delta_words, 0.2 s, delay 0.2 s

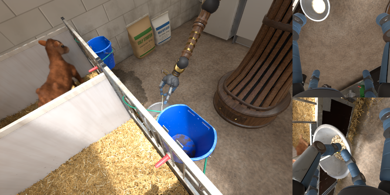R -42 890 693, -57 76 -30, 81 57 -12, 4, tips 0 -12 178, 116 0 177, 0 11 178, -115 0 177. L 707 368 -143, 0 100 0, -58 0 81, 195, tips 0 110 179, 110 0 179, 0 -110 179, -110 0 179. Camera 1496, -16 78 60, 98 20 0

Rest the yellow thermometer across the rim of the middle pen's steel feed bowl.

R left 2 down 42 near 12 cw 6 close 4t500520486i500500500m499471479r499500500 L right 0
